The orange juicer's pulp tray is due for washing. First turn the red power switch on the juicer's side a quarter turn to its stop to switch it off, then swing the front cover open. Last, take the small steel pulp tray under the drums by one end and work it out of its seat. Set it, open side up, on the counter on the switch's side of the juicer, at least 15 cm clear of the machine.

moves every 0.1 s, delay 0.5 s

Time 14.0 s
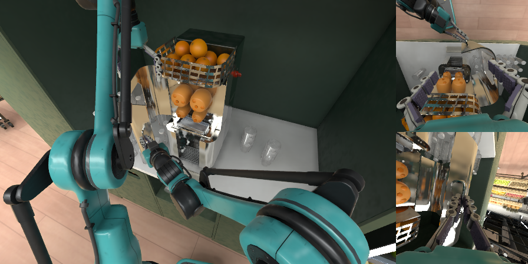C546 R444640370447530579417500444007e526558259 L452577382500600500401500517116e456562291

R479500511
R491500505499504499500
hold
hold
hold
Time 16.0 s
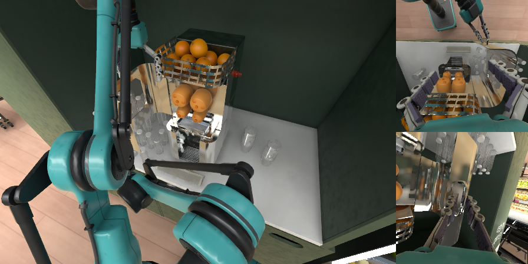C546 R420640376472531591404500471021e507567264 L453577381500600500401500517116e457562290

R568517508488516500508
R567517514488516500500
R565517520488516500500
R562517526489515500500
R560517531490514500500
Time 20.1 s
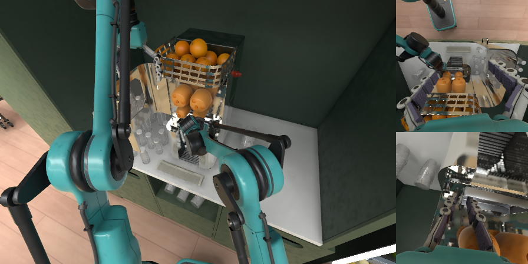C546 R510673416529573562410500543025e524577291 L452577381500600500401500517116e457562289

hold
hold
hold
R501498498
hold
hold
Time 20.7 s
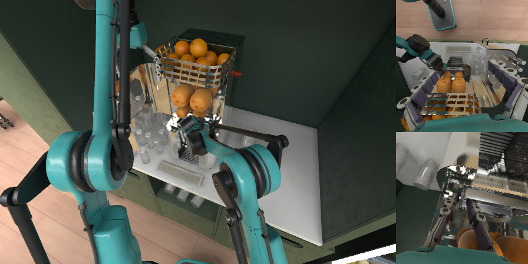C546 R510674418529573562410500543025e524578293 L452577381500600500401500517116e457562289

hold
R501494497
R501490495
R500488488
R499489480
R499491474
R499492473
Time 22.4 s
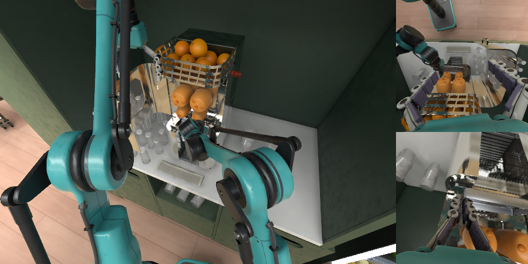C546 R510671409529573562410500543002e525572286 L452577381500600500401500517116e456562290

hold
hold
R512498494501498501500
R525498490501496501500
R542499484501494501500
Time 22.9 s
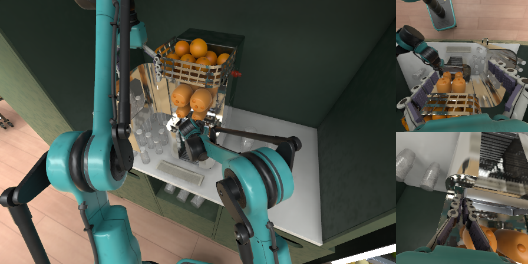C546 R510670409529573562410500543002e525572286 L452577381500600500401500517116e456562290

R556499479500493500500
R564499476500492500500
R568499475500492500500
R569500475500491500500
R569500475500491500500
R569502475500491500500
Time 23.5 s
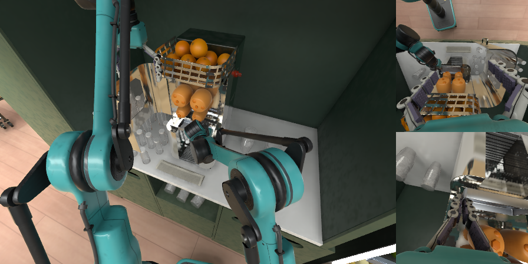C546 R516670406527573563408500540002e529569284 L453577381500600500401500517116e457562289

R569504476500492500500
R569509477500492500500
R568514478500492499500
R567520480500491499500
R565525482500492499500
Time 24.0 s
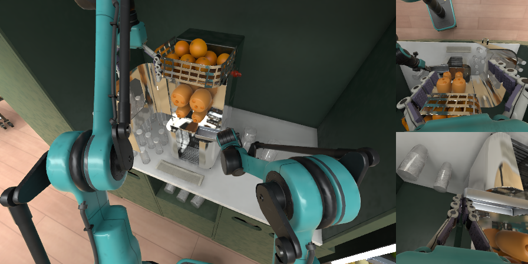C546 R539671399520573565404500529002e540563276 L452577381500600500401500517116e456562290

R563530484500492500500
R561535486500492500500
R558539488500492500500
R555544489500493500500
R552548491500493500500
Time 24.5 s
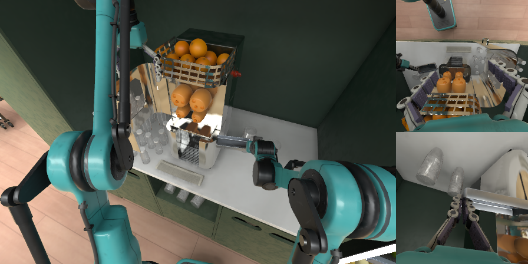C546 R569676389511573567401500516002e551562274 L452577381500600500401500517116e456562290

R549551492500494500500
R547552494499494500500
R546554494499494500500
R545554495499494500500
R545555495500494500500
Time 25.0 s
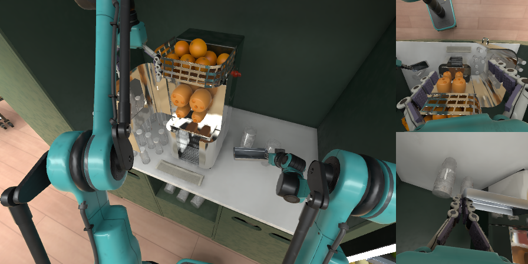C546 R591689384504573568400500505002e567570284 L452577381500600500401500517116e456562290

R542556495500495500500
R539557495500495500500
R529557496
R519554497499498500500
R508543498499499500500
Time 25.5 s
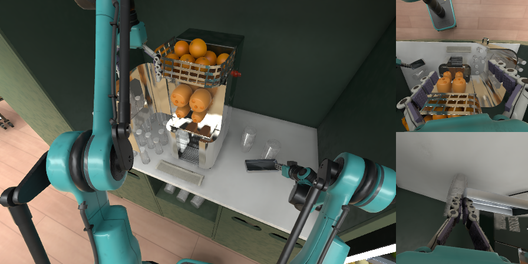C546 R610710382497573569400500496002e585588294 L452577381500600500401500517116e456562290

R503531498
R500520499
R499514499
hold
R499503499
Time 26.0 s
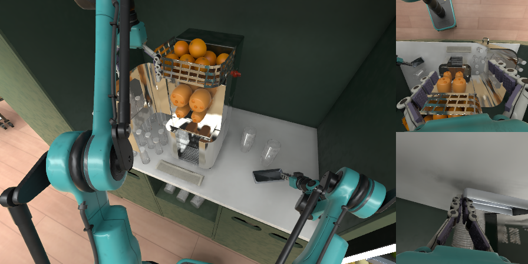C546 R626734381493573568401500489002e599611298 L452576381500600500401500517116e455562290

hold
hold
hold
hold
R499498499500499500500
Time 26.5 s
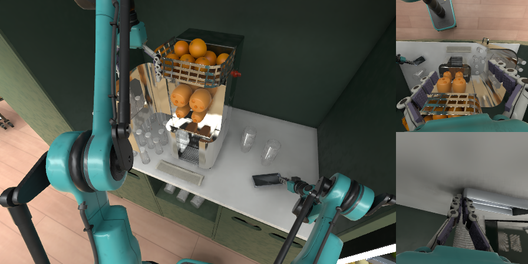C546 R628746381492573568401500489002e601621300 L452577381500600500401500517116e456562290

R499498499500499500520
hold
hold
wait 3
R499493498
R499485497
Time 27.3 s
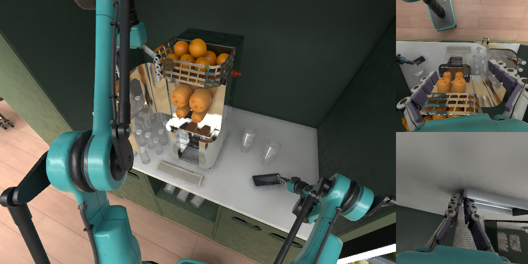C546 R628747381492573568401500488021e601621300 L452577381500600500401500517116e456562290

R500472495
R500459493
R500450491
R500446490
R500451491
R500459492
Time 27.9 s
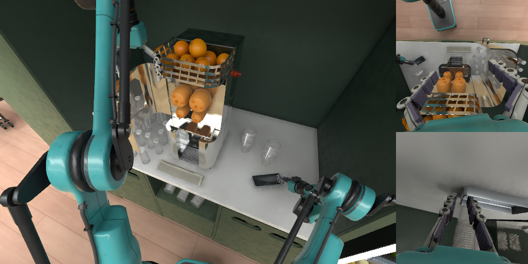C546 R628745380492573568401500488026e601620300 L452577381500600500401500517116e455562290

R500472495
R500484497
hold
hold
hold
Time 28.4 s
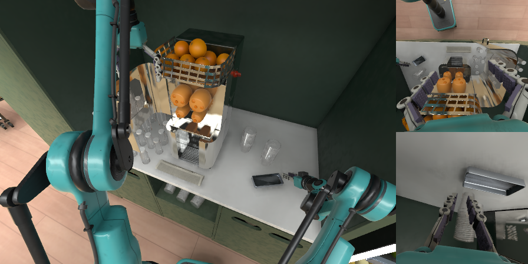C546 R628726377492573567401500488026e598603295 L452577381500600500401500517116e456562290

hold
hold
hold
R498498500
R497498500
hold
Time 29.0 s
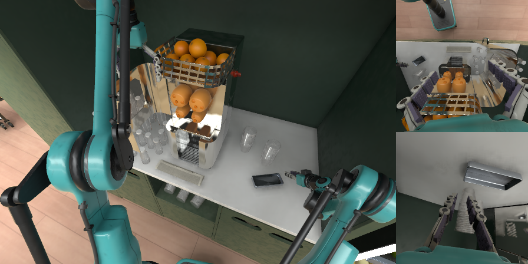C546 R628721376492573568401500488026e597598292 L452577381500600500401500517116e456562290

hold
hold
hold
hold
hold
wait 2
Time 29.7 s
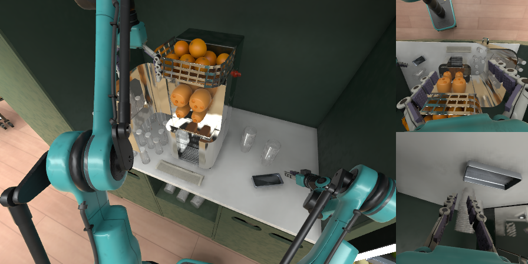C546 R628721377492573568401500488026e597597292 L452577381500600500401500517116e456562290

hold
hold
hold
hold
hold
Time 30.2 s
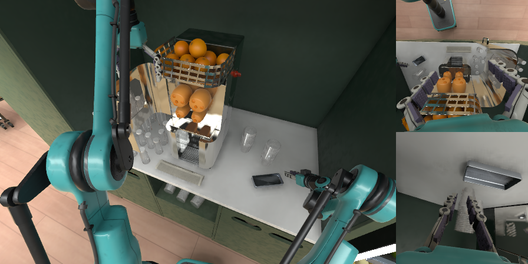C546 R628721377492573568401500488026e597597292 L452577381500600500401500517116e456562290

hold
hold
hold
hold
hold
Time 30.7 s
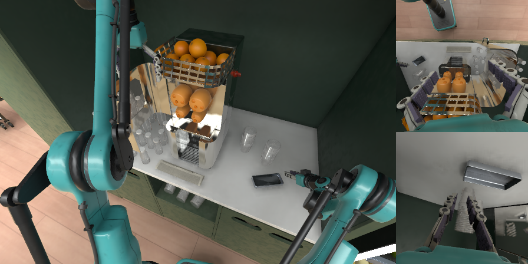C546 R628721377492573568401500488026e597597292 L452577381500600500401500517116e456562290

done
